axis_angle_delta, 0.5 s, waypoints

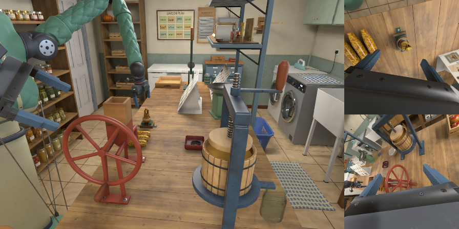R 783 -112 486, 42 69 -59, 58 -70 -41, 110. L 385 646 200, -3 20 -98, 1 98 20, 110. Base. Camera 1234 -358 650, -49 78 -39, 85 53 -1

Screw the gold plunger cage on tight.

done
